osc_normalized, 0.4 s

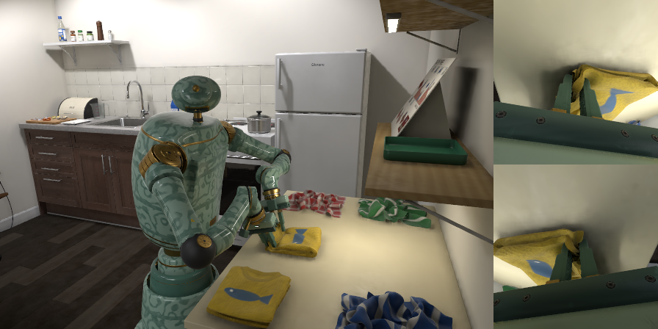R 405 -61 780, 31 30 -90, -95 9 -29, 13. L 408 65 780, 32 -29 -90, 95 9 31, 13. Base. Camera 707 -1153 1392, -32 91 -27, 94 33 -2

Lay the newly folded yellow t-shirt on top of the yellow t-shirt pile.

[0.018, 0.000, 0.000, -0.005, -0.070, -0.018, 0.90, 0.017, 0.003, 0.005, -0.002, -0.051, 0.018, 0.90, 0.002, 0.000, 0.000]
